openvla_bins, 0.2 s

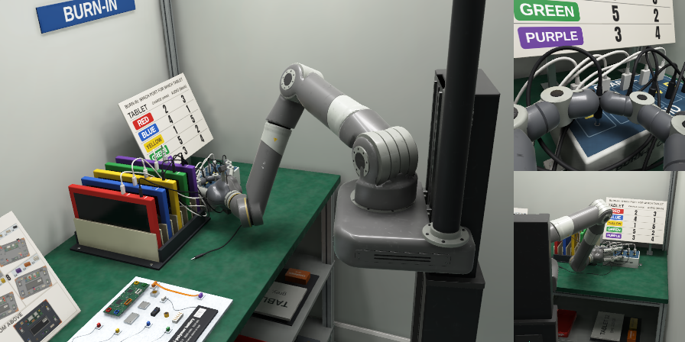R -174 27 1777, -56 -33 76, 83 -28 49, 0, tips 0 -13 158, 30 95 177, 0 11 161, -30 95 176. Base. Camera 854, -6 -91 -41

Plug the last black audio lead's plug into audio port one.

128 125 127 128 128 128 0 128 128 128 128 128 128 128 128 128 128 128 128 128 128 128
